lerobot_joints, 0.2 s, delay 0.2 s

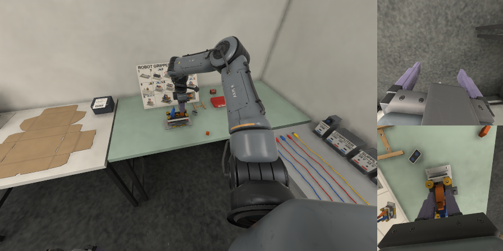R joints -10 118 -33 72 -54 39 59, 284 -775 913, 1 -1 -100, -33 94 -1, 28. L joints 27 -12 -37 84 18 -114 22, 487 -49 775, 0 0 -100, 0 -100 0, 94. Torso joints 307. Base. Head -84 44. Camera 169 -82 1445, 8 -72 -69, -99 -10 0
{"right_j1.pos": -10.0, "right_j2.pos": 118.2, "right_j3.pos": -33.2, "right_j4.pos": 71.8, "right_j5.pos": -54.3, "right_j6.pos": 39.0, "right_j7.pos": 59.4, "right_grip.pos": 29, "left_j1.pos": 27.5, "left_j2.pos": -12.5, "left_j3.pos": -37.1, "left_j4.pos": 83.6, "left_j5.pos": 18.0, "left_j6.pos": -113.8, "left_j7.pos": 21.7, "left_grip.pos": 100, "t1.pos": 307.3, "forward.pos": 0.0, "left.pos": 0.0, "turn_left.pos": 0.0, "pan.pos": -84.0, "tilt.pos": 43.9}

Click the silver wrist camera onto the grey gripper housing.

{"right_j1.pos": -9.6, "right_j2.pos": 124.0, "right_j3.pos": -36.0, "right_j4.pos": 68.8, "right_j5.pos": -56.0, "right_j6.pos": 46.8, "right_j7.pos": 51.2, "right_grip.pos": 29, "left_j1.pos": 27.4, "left_j2.pos": -12.5, "left_j3.pos": -37.2, "left_j4.pos": 83.7, "left_j5.pos": 18.1, "left_j6.pos": -113.9, "left_j7.pos": 21.7, "left_grip.pos": 100, "t1.pos": 307.1, "forward.pos": 0.0, "left.pos": -0.1, "turn_left.pos": 0.0, "pan.pos": -84.0, "tilt.pos": 43.9}
